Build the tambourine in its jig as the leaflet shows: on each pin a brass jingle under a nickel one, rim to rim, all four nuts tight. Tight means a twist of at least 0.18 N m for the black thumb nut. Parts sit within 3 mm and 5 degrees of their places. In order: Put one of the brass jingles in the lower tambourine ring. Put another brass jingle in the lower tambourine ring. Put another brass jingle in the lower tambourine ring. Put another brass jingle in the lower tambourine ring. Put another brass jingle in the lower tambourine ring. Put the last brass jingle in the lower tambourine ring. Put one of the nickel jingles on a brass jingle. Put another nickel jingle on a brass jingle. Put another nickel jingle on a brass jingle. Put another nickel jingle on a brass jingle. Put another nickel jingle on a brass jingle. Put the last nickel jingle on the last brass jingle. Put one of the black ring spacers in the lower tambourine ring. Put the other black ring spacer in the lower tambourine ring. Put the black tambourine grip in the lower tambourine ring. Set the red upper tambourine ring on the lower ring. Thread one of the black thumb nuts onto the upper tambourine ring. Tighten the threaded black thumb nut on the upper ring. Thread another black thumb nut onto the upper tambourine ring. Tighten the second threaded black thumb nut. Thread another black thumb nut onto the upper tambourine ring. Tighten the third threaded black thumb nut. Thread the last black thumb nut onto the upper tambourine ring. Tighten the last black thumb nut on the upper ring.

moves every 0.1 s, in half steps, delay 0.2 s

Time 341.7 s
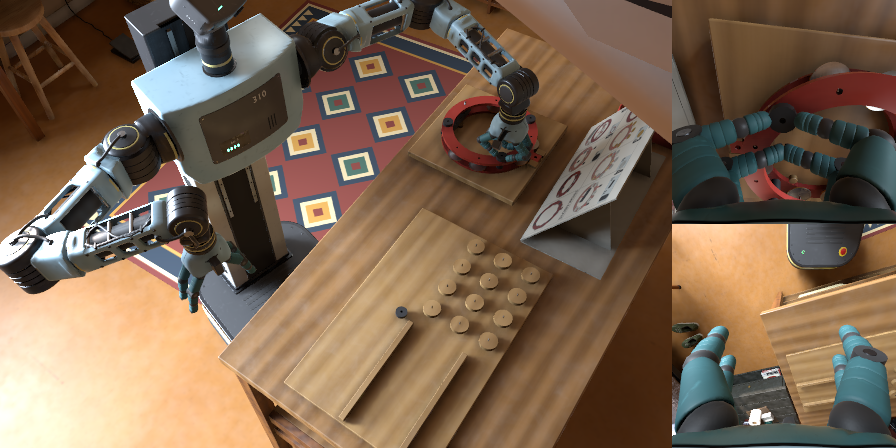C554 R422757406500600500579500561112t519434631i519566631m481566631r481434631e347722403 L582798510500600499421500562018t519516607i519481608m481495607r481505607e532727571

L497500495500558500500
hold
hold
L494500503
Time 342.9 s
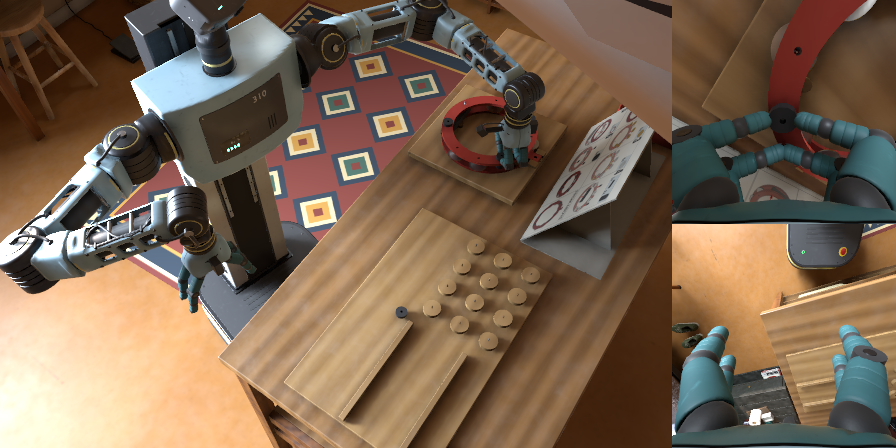C554 R422757406500600500579500561112t519434631i519566631m481566631r481434631e347722403 L584798506499600499502501600018t519516607i519482608m481495607r481505607e533732567

L482500487500620500500
L481500489498614500500
L483500494498584498500
L486500498500550498500
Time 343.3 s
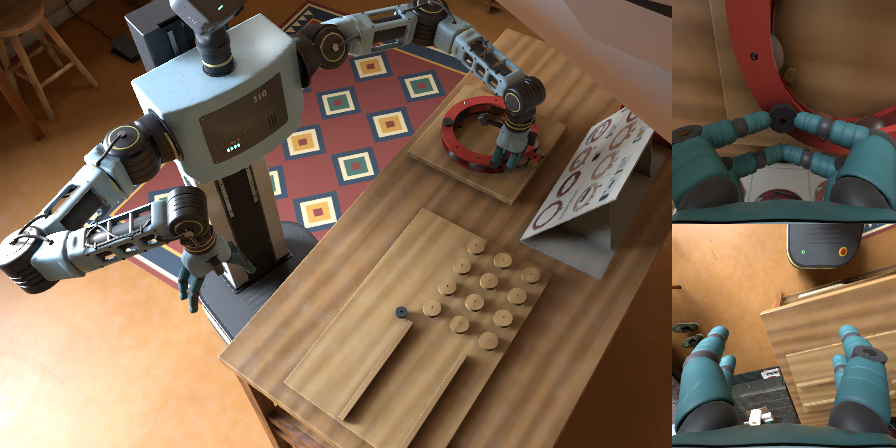C554 R422757406500600500579500561112t519434631i519566631m481566631r481434631e347722403 L583798503499600500561501579018t519516607i519482608m481495607r481505607e534734566

hold
hold
hold
hold
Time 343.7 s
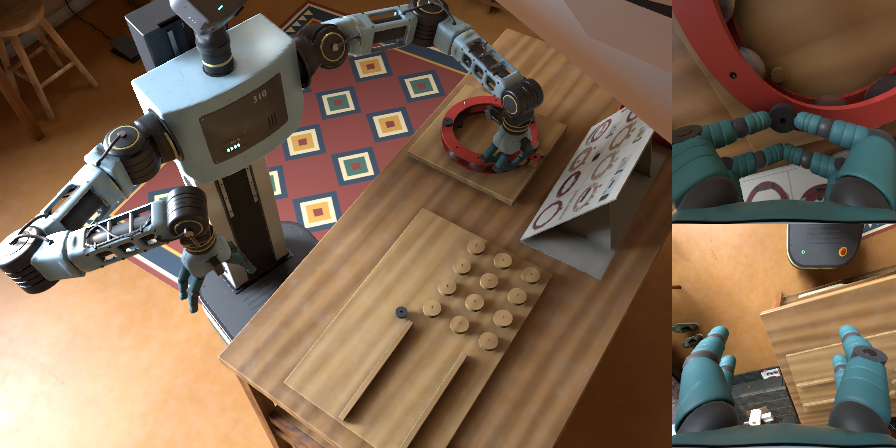C554 R422757406500600500579500561112t519434631i519566631m481566631r481434631e347722403 L582798502499600500585501552018t519516607i519482608m481495607r481505607e534735565

L490500501500524500500
L486500500500548500500
L482500500500568500500
L482500500500572500500
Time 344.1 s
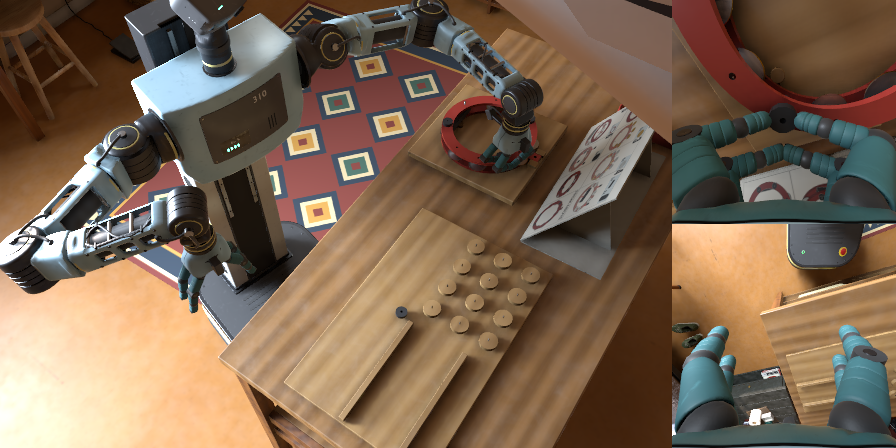C554 R422757406500600500579500561112t519434631i519566631m481566631r481434631e347722403 L581798502499600500587501549018t519516607i519482608m481495607r481505607e534735565

L484500502500556500500
Lt500489493i500518485
hold
hold
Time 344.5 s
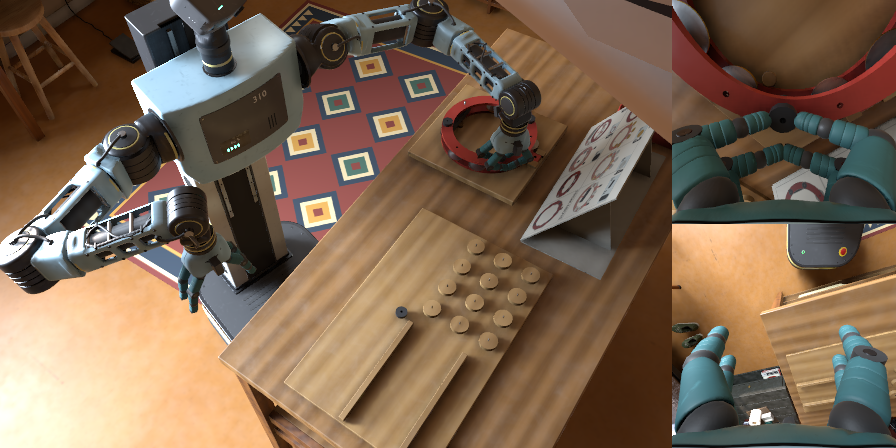C554 R422757406500600500579500561112t519434631i519566631m481566631r481434631e347722403 L580798502499600501599501517018t519516607i519482608m481495607r481505607e534734565

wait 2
Lt500494497i500510494m500508494r500492494
Lt499500500i500500501m500500499r500501500
Lt500502500i500498500m500498500r500502500
Lt500504500i500496500m500496500r500504500
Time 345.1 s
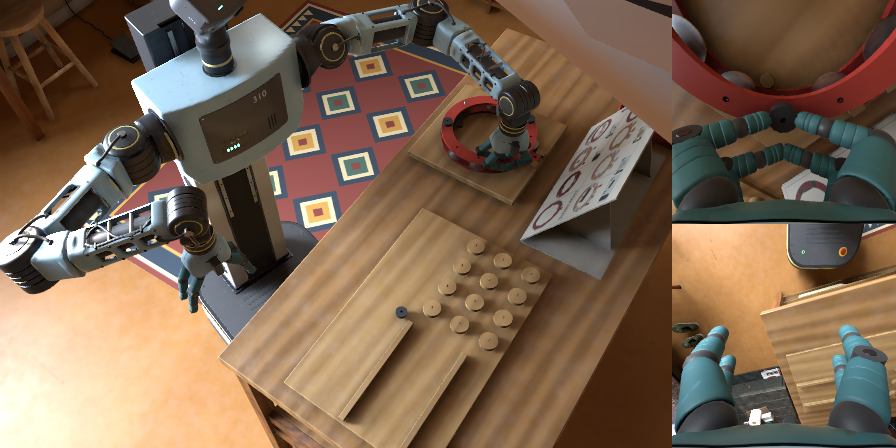C554 R422757406500600500579500561112t519434631i519566631m481566631r481434631e347722403 L579798502499600501599501511019t519517608i519482608m481495608r481505607e534734566

Lt500508502i500492503m500485500r500515500
Lt500509503m500483501r500517501
Lt500505502i500497501
Lt500500499i500500499m500493501
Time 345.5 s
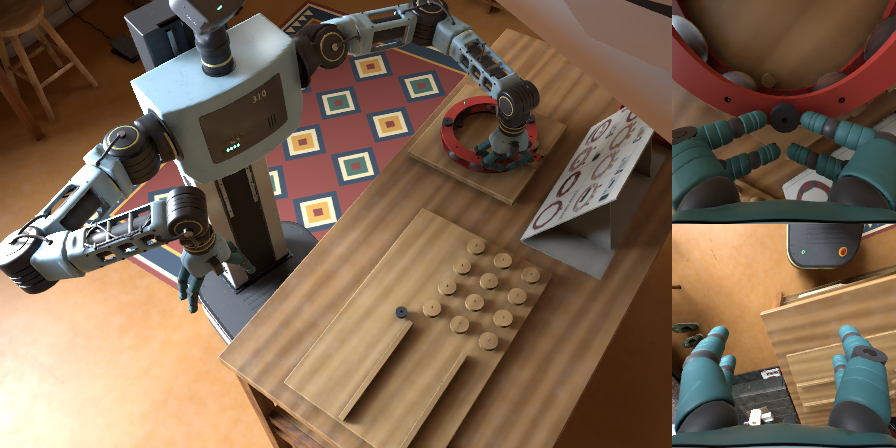C554 R422757406500600500579500561112t519434631i519566631m481566631r481434631e347722403 L579798501499600501599501510031t518524610i519476610m481486608r481514608e534734566

Lt500499499r500503501
Li500501499
hold
Lm500499500
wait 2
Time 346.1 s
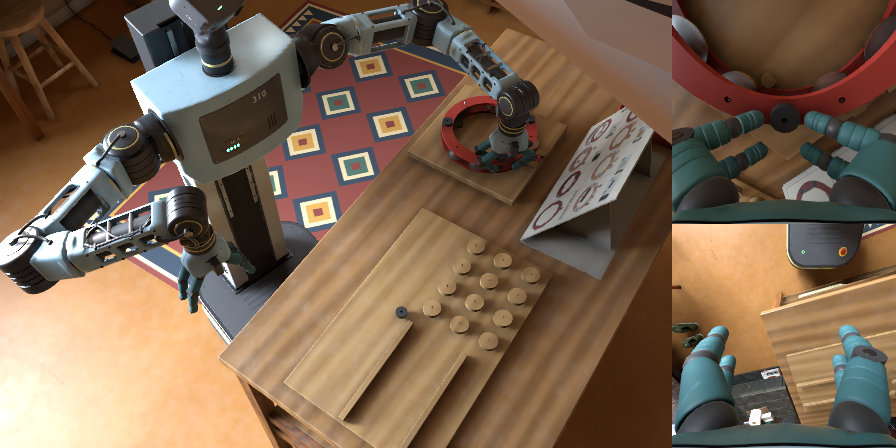C554 R422757406500600500579500561112t519434631i519566631m481566631r481434631e347722403 L579798501499600501599501510034t518525610i519475610m481475609r481525610e534734566

L491474495498486498500i500499500m500499500r500501500
L480450483498468498500
L456444452498438498500
L432456424500412500500
L415476399500394500500
L406488388500384500500
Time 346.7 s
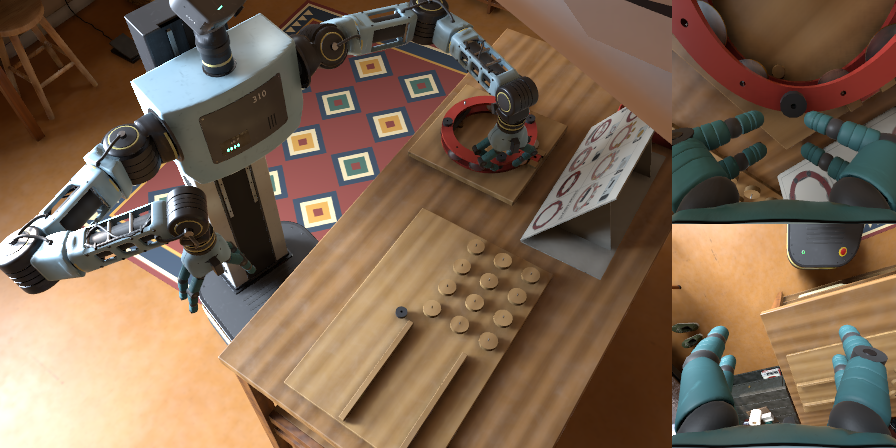C554 R422757406500600500579500561112t519434631i519566631m481566631r481434631e347722403 L577792499500600500597500524034t518525610i519475610m481475609r481525610e534733566

L403494384500380500500
L401498383498380500500e508570386
L401498383498380500500
L401500383498380500500e499548375
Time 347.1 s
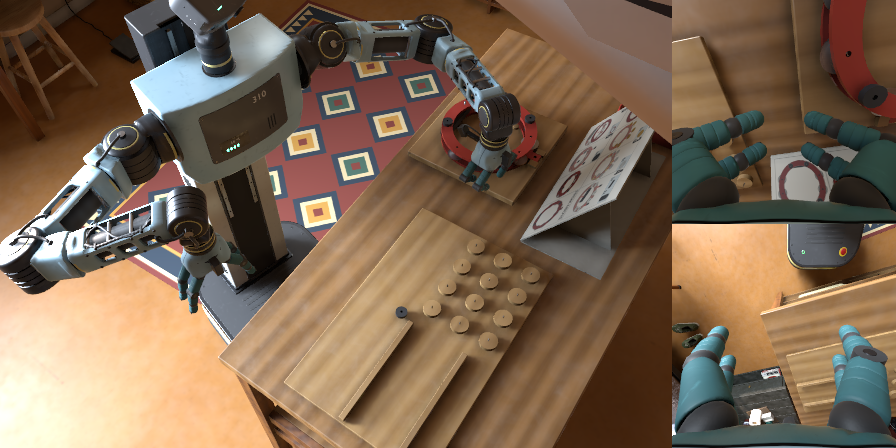C554 R422757406500600500579500561112t519434631i519566631m481566631r481434631e347722403 L564789482500600500567500574034t518525610i519475610m481475609r481525610e536743556

L401500383498380500500e495534372
L401500383498380500500e493518372
L401500383498380500500e489506371
L401500383498380500500e482500368
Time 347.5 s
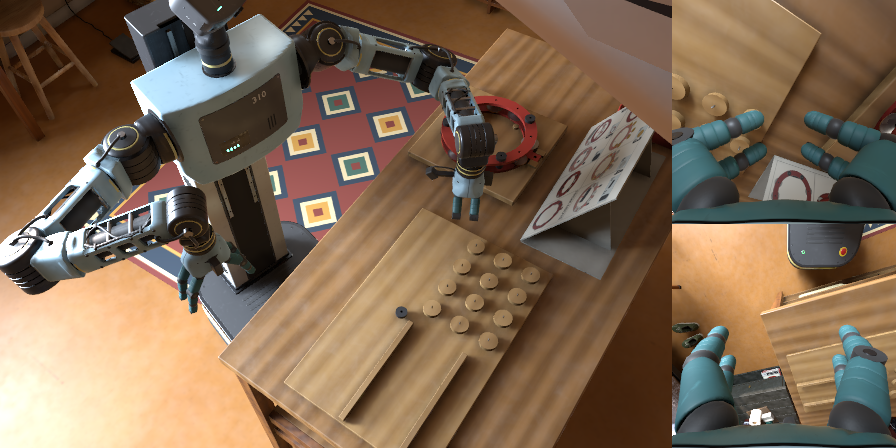C554 R422757406500600500579500561112t519434631i519566631m481566631r481434631e347722403 L549789463500600500509500600034t518525610i519475610m481475609r481525610e536751539

L403500384498380500500e474492367
L403502384498380500500e462496368
L403506384496380499500e448502368
L403514386496380499500e433508370
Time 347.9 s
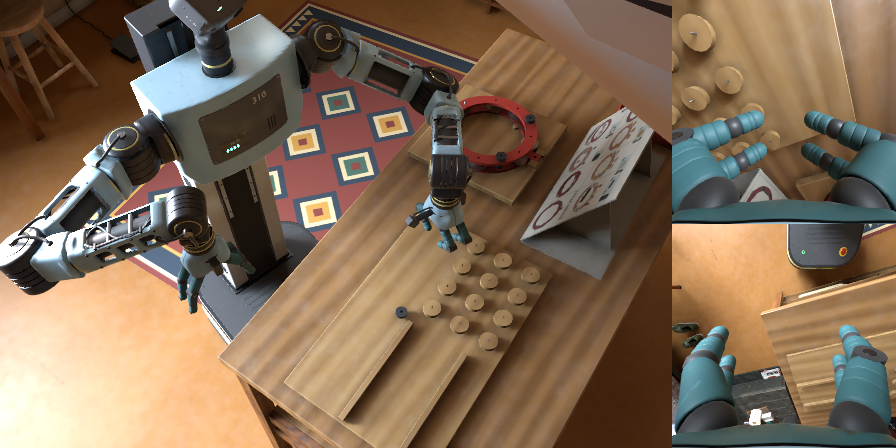C554 R422757406500600500579500561112t519434631i519566631m481566631r481434631e347722403 L534789444500600500448500585034t518525610i519475610m481475609r481525610e535751521

L406530390496380499500
L413550399498382500500
L432570424498392500500
L452580451498408500500
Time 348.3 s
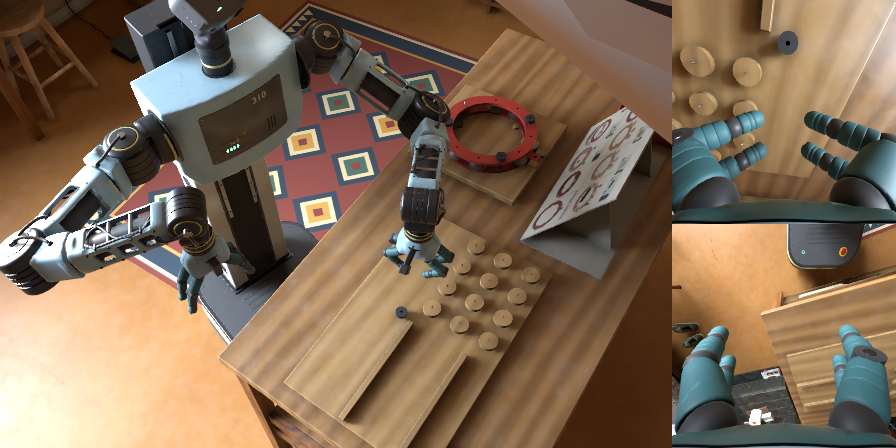C554 R422757406500600500579500561112t519434631i519566631m481566631r481434631e347722403 L519790426501600500407501537034t518525610i519475610m481475609r481525610e526752502

L475564478496438499500
hold
hold
L499508504
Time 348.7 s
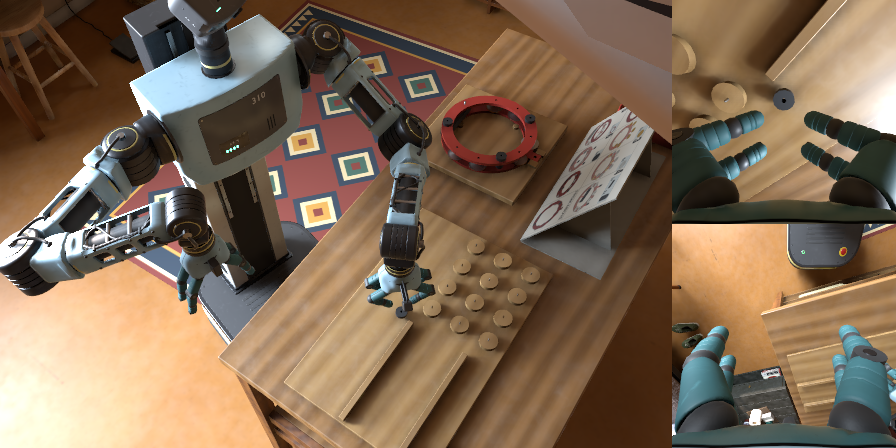C554 R422757406500600500579500561112t519434631i519566631m481566631r481434631e347722403 L510801415501600501401501485034t518525610i519475610m481475609r481525610e516756492

L499504504500498500500
hold
hold
hold
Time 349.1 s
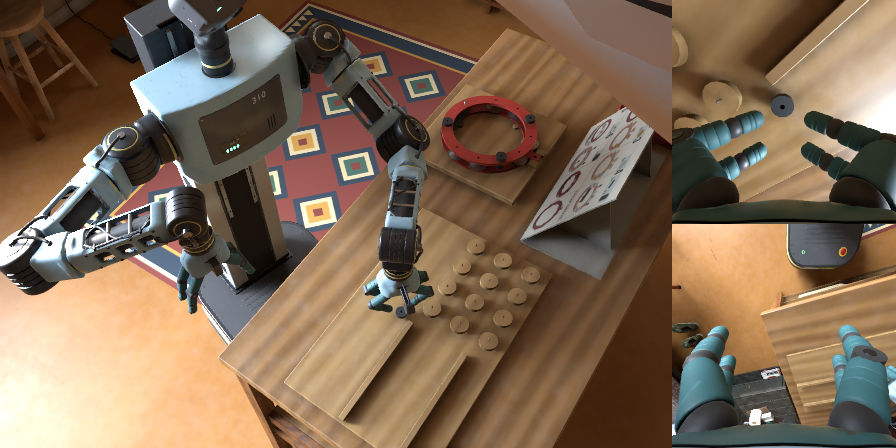C554 R422757406500600500579500561112t519434631i519566631m481566631r481434631e347722403 L510803415501600500402501479034t518525610i519475610m481475609r481525610e516757492

L499508506
L497512506
L497512504
L497508504
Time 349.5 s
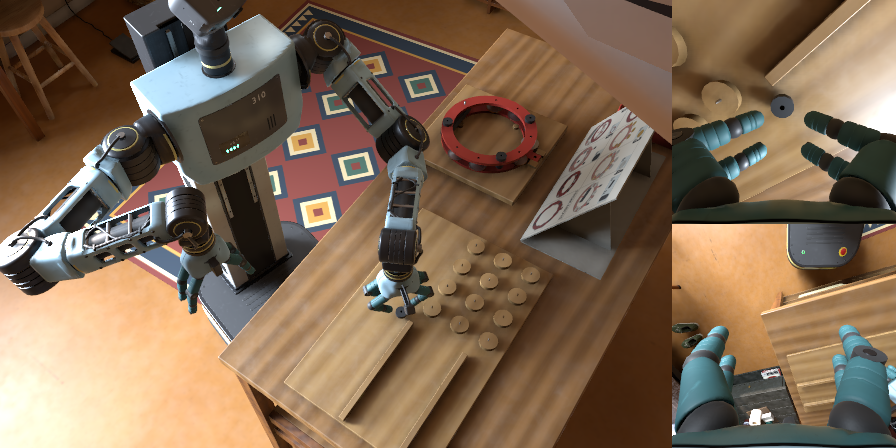C554 R422757406500600500579500561112t519434631i519566631m481566631r481434631e347722403 L510803415501600500402501479034t518525610i519475610m481475609r481525610e515757492

hold
hold
hold
L501506506500494500500
L501514506500488500500
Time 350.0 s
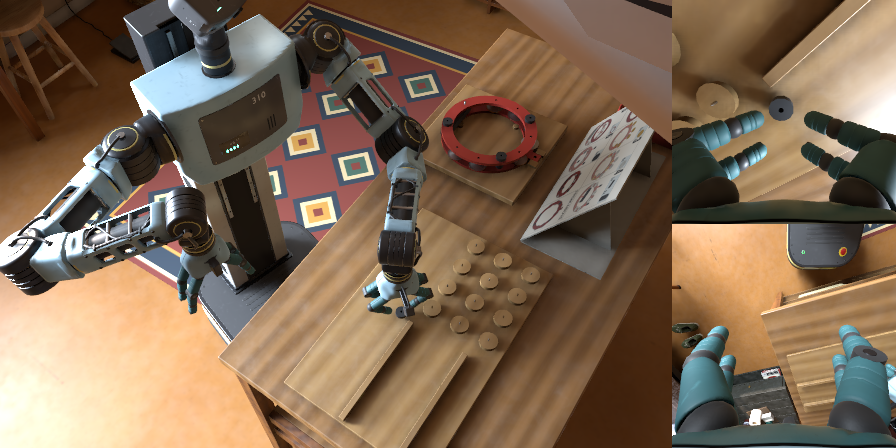C554 R422757406500600500579500561112t519434631i519566631m481566631r481434631e347722403 L510804414501600500402501479034t518525610i519475610m481475609r481525610e515758492

L501524506
L501530506
L499528506
L499522506
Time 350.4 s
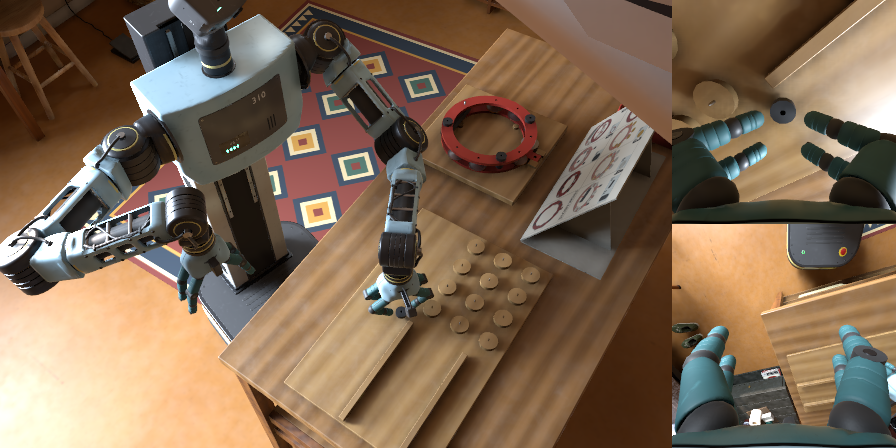C554 R422757406500600500579500561112t519434631i519566631m481566631r481434631e347722403 L510807415501600500403501475034t518525610i519475610m481475609r481525610e515758493

hold
hold
hold
hold
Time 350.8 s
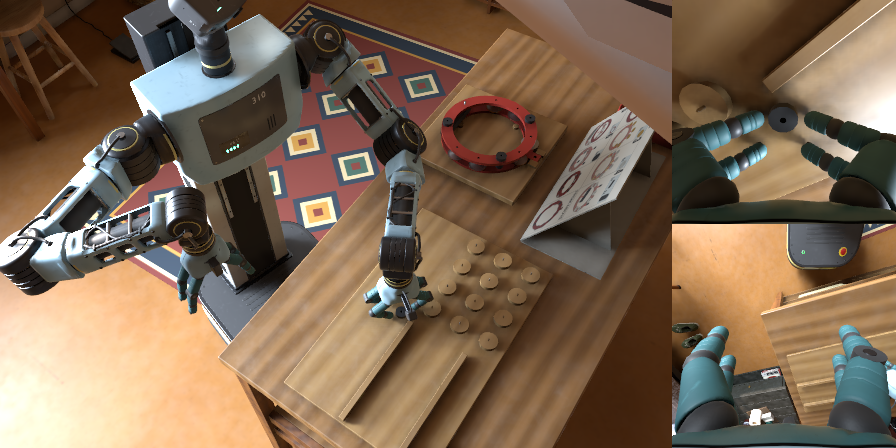C554 R422757406500600500579500561112t519434631i519566631m481566631r481434631e347722403 L510810415501600501403501474034t518525610i519475610m481475609r481525610e514760493

hold
hold
L501500506
hold
L501500506
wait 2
Lt500495500i500504500m500505500r500496500
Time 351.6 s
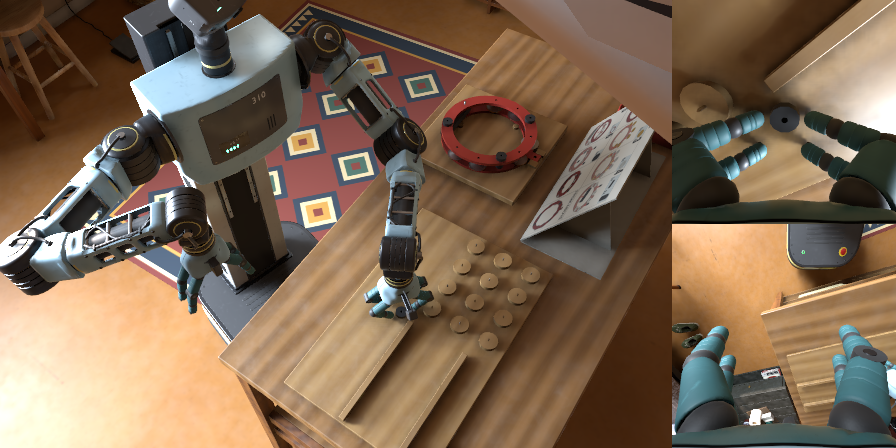C554 R422757406500600500579500561112t519434631i519566631m481566631r481434631e347722403 L510810415501600500403501474034t518525610i519475610m481475609r481525610e514760493

hold
Lt500495500i500504500m500505500r500496500
Lt500496500i500505500m500505500r500494500
Lt500498499i500503499m500503499r500497499
Lt500498500i500504500m500502500r500497500
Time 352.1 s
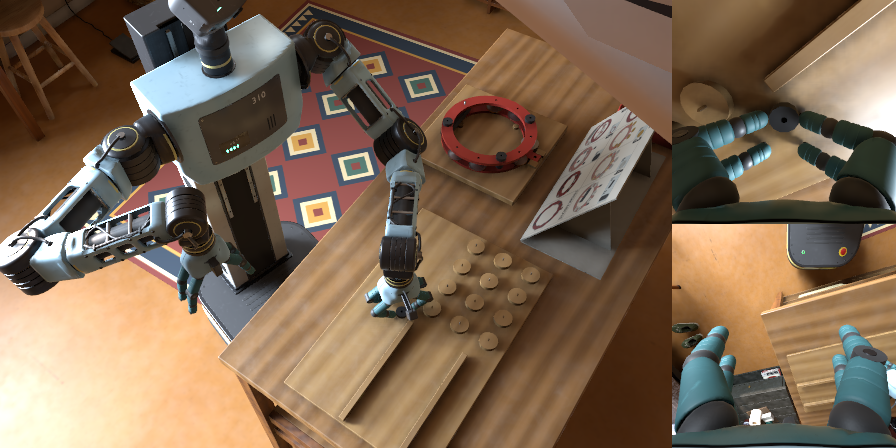C554 R422757406500600500579500561112t519434631i519566631m481566631r481434631e347722403 L510810415501600501403501474025t518520610i519479609m481480609r481521610e514760493

Lt500498498i500503498m500502498r500498498
Lt500496498i500505497m500504498r500496497
Lt500495497i500506496m500505497r500495497
Li500506496
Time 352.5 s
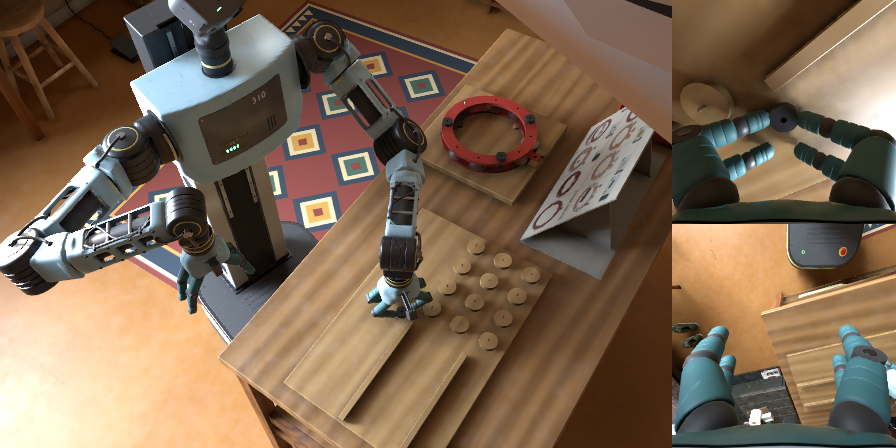C554 R422757406500600500579500561112t519434631i519566631m481566631r481434631e347722403 L510810415501600501403501474021t518518609i519481609m481483608r481518609e514760493

L499488506498498500500i500507497m500503499r500497499
L499464506498494500500i500506497m500501500r500499500
L504434515500486500500t500497499i500505498m500499501r500501501
L508406527500474500500t500498499i500504498r500502501e521470497
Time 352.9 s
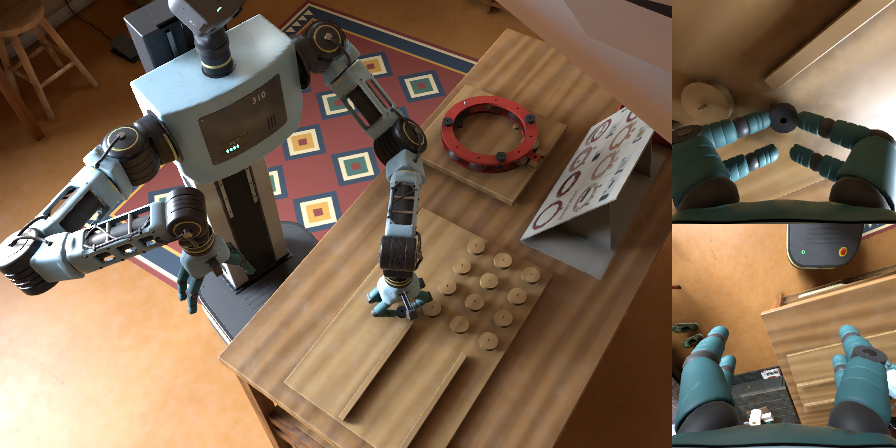C554 R422757406500600500579500561112t519434631i519566631m481566631r481434631e347722403 L510809415501600500404501474020t518518609i519481609m481487606r481513606e514760493

L519398555500464500500i500503498m500498501e540468518
L531410585500456500500t500498499m500498501r500502501e562466549
L539434612500454502500t500498500i500502499m500498501r500502501e578462577
L545462629502452502500i500503499e583458600
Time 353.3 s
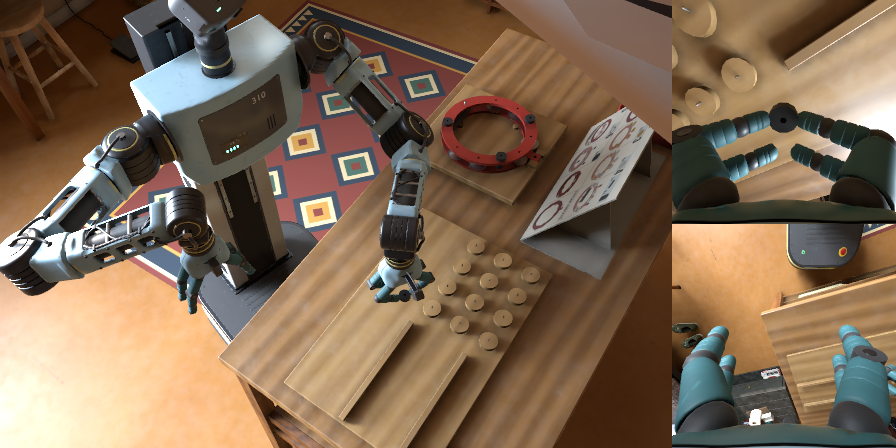C554 R422757406500600500579500561112t519434631i519566631m481566631r481434631e347722403 L512796419502600499408501461021t518518609i519481609m481486607r481515607e518757495

L547482640504452503500t500498499i500504498e575462613
L549496644504452503500e560472621
L549500644504452503500i500503498
L549502644504452503500
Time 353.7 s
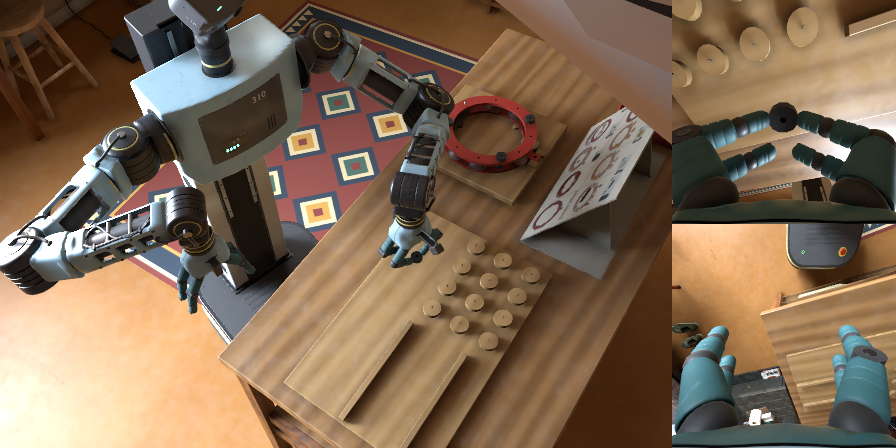C554 R422757406500600500579500561112t519434631i519566631m481566631r481434631e346722403 L519789438502600499421501439021t518518609i519480609m481485608r481516608e531752511

L549502644504452503500
L549502644502452502500i500504498m500501500r500499500
L549502644502452500500
L549502644502452500500
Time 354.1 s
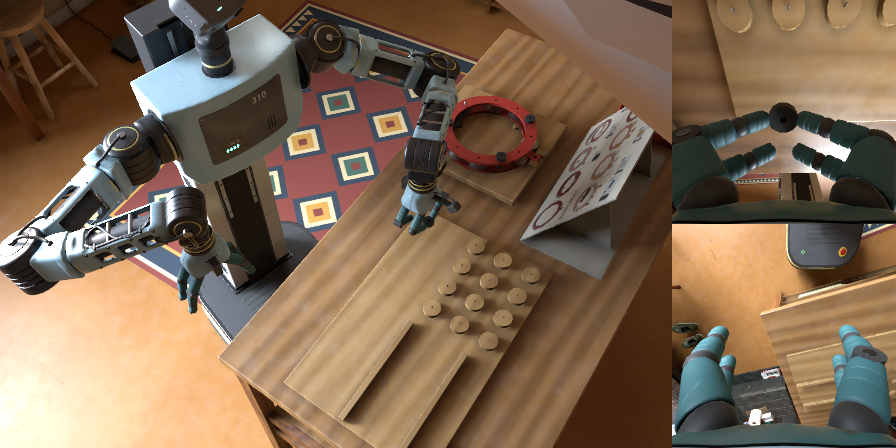C554 R422757406500600500579500561112t519434631i519566631m481566631r481434631e347722403 L526789460501600499439500421021t518518609i519480609m481484608r481516608e537749533

L549502644502452500500
L551500644502452500500
L551500644502452500500m500499500r500501500
L550500646502452502500i500503498
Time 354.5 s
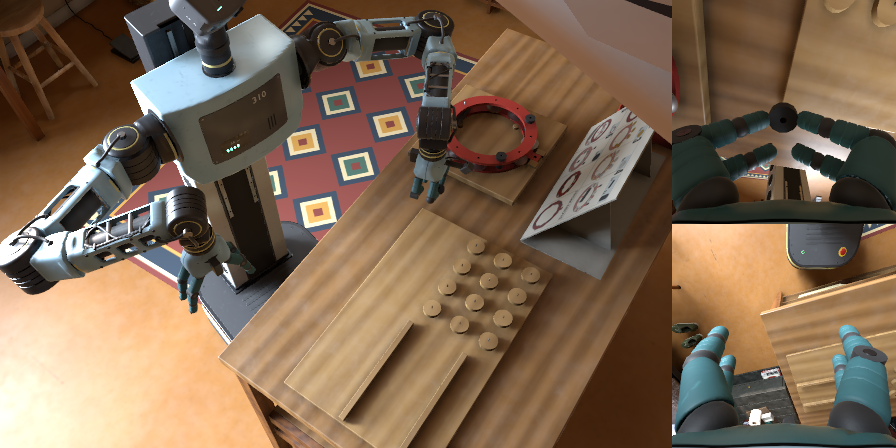C554 R422757406500600500579500561112t519434631i519566631m481566631r481434631e347722403 L534789481501600500461500408021t518518609i519481609m481485608r481515608e536739558

L549500644502452500500
L549498644502452500500
L549498642502452500500i500504498r500499500
L549498642500452500500m500501500
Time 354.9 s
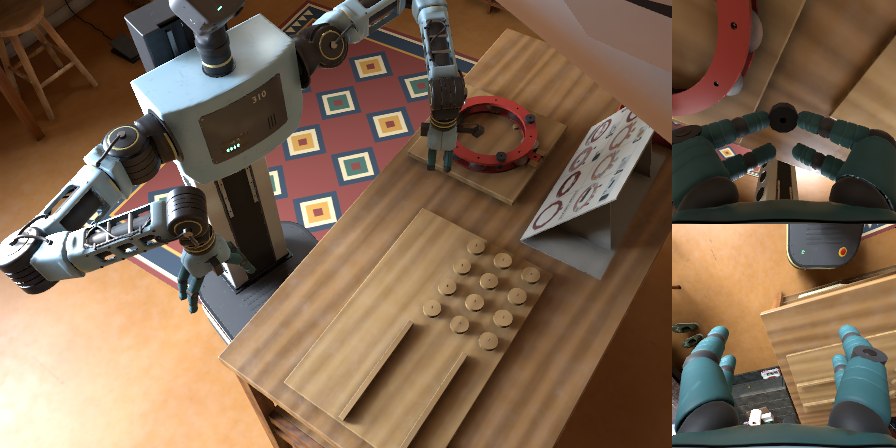C554 R422757406500600500579500561112t519434631i519566631m481566631r481434631e347722403 L542789503500600500485500401021t518518609i519480609m481485608r481516608e527716577

L549500642500452500500r500499499
L547500642500452500500
L547502642502452500500
L547506642502452498500
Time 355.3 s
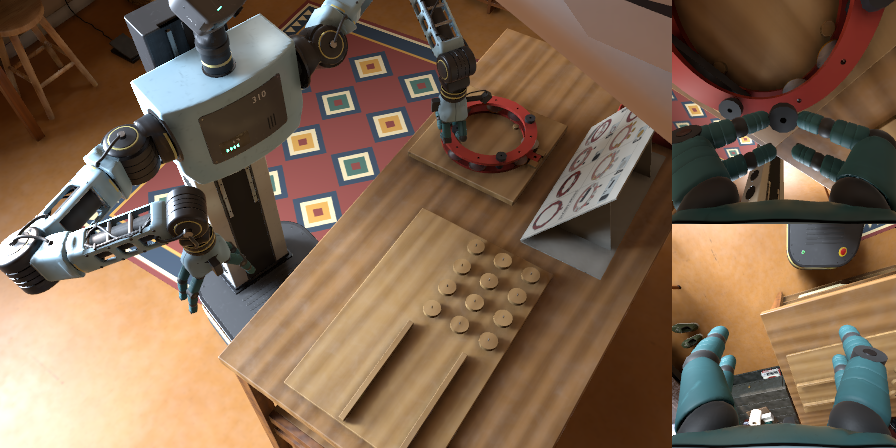C554 R422757406500600500579500561112t519434631i519566631m481566631r481434631e347722403 L550789525500600500511500401021t518518609i519481609m481485608r481515607e514699584

L542514631502456498500r500501501e482498512
L535524614502462498500i500503499m500499500
L525526582502472500500
L514520548502482500500
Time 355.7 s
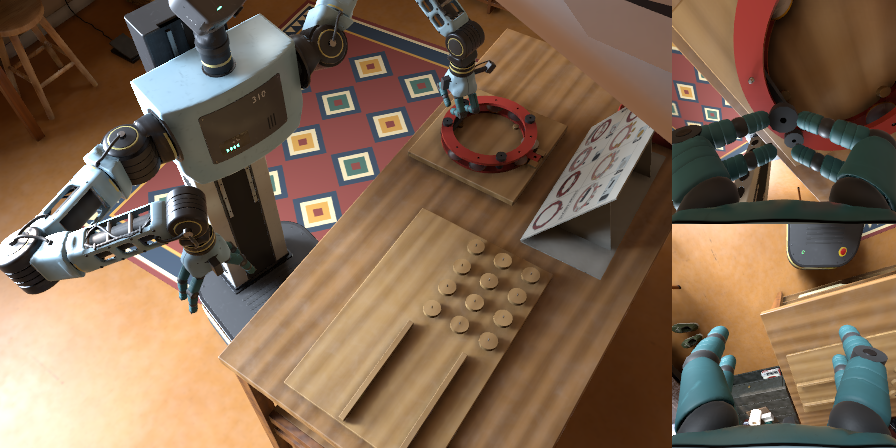C554 R422757406500600500579500561112t519434631i519566631m481566631r481434631e347722403 L557790546500600500536500407021t518518609i519481609m481485608r481515607e505693587

L505510523
hold
L497500504502500498500
Li500504498m500501500
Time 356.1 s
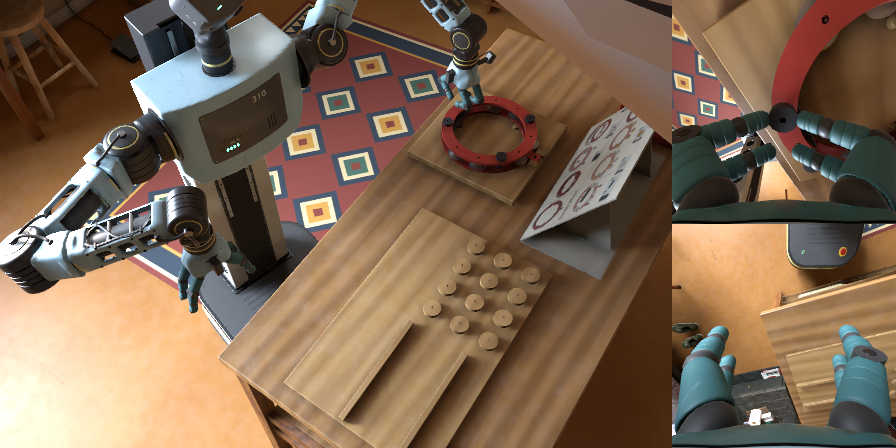C554 R422757406500600500579500561112t519434631i519566631m481566631r481434631e347722403 L560793554499600500545501411021t518518609i519480609m481485608r481516608e505694589

hold
hold
L498504500
L498506500
Lm500499500
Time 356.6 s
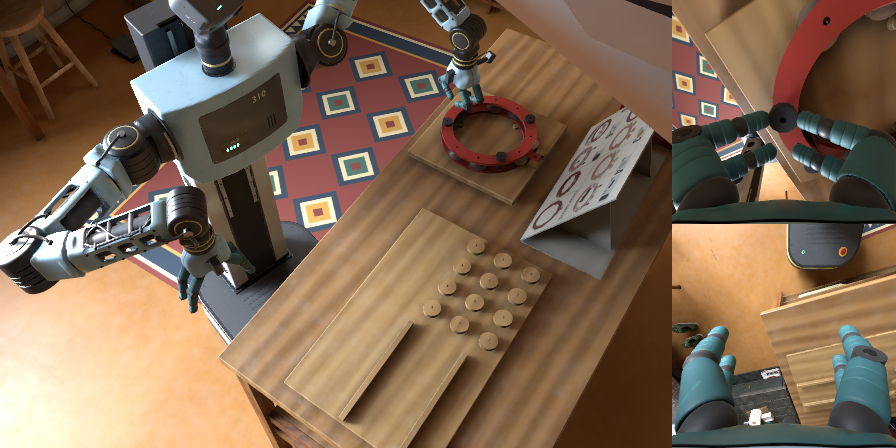C554 R422757406500600500579500561112t519434631i519566631m481566631r481434631e347722403 L560793554500600501545501411021t518518609i519480609m481485608r481516608e505694588

hold
hold
hold
hold
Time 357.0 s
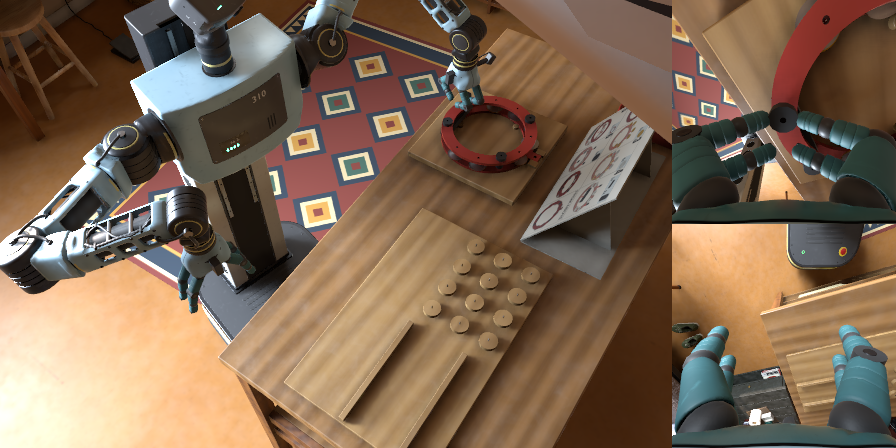C554 R422757406500600500579500561112t519434631i519566631m481566631r481434631e347722403 L560794554500600501545501411021t518518609i519480609m481484608r481516608e505694588

hold
L496500499m500501500
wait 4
L496504501m500499500
L496506501
L496514501
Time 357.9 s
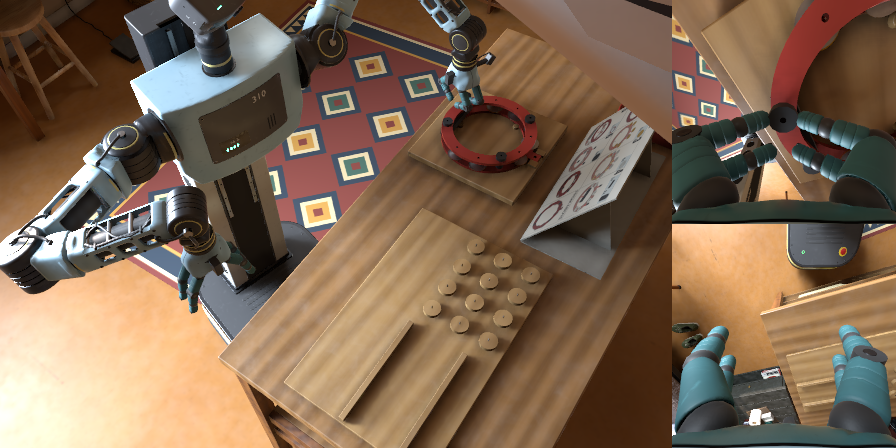C554 R422757406500600500579500561112t519434631i519566631m481566631r481434631e347722403 L560794554500600501545501411021t518518609i519480609m481485608r481516608e505694588

L496518501
L498520502
L498518502
Lm500501500
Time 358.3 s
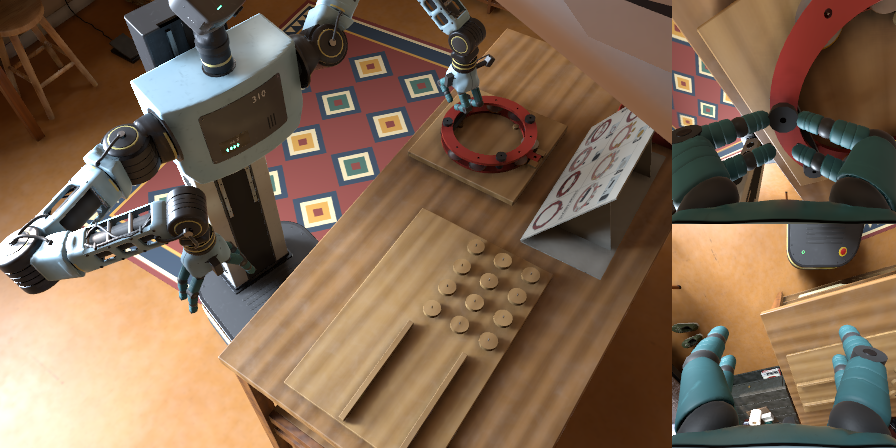C554 R422757406500600500579500561112t519434631i519566631m481566631r481434631e347722403 L559796553500600501545501411021t518518609i519480609m481484608r481516608e506694588

hold
Lr500499500
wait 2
L495502509500548500500t500499500i500502499
L494502517500596500500t500500501i500500501r500501500
